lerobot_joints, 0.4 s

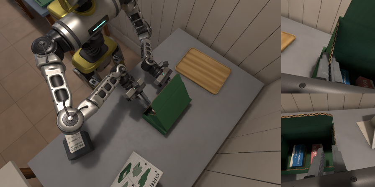R joints 82 32 -106 129 19 -94 98, 447 -92 196, 81 -4 -58, 4 -99 13, 18. L joints 11 20 -45 109 -42 -58 70, 510 109 130, 96 5 -26, 8 -99 7, 2. Torso joints 469. Base. Camera 578 -301 926, -24 30 -92, 79 62 0
{"right_j1.pos": 81.7, "right_j2.pos": 31.9, "right_j3.pos": -106.0, "right_j4.pos": 129.2, "right_j5.pos": 19.0, "right_j6.pos": -94.0, "right_j7.pos": 97.7, "right_grip.pos": 16, "left_j1.pos": 10.7, "left_j2.pos": 19.8, "left_j3.pos": -45.1, "left_j4.pos": 109.1, "left_j5.pos": -41.8, "left_j6.pos": -58.4, "left_j7.pos": 69.8, "left_grip.pos": 2, "t1.pos": 468.5, "forward.pos": 0.0, "left.pos": 0.0, "turn_left.pos": 0.0}

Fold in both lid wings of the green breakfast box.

{"right_j1.pos": 87.7, "right_j2.pos": 27.5, "right_j3.pos": -108.1, "right_j4.pos": 129.6, "right_j5.pos": 24.2, "right_j6.pos": -95.5, "right_j7.pos": 84.5, "right_grip.pos": 16, "left_j1.pos": 10.6, "left_j2.pos": 19.5, "left_j3.pos": -45.2, "left_j4.pos": 108.5, "left_j5.pos": -42.8, "left_j6.pos": -58.2, "left_j7.pos": 70.3, "left_grip.pos": 0, "t1.pos": 470.1, "forward.pos": -0.1, "left.pos": 0.0, "turn_left.pos": 0.0}
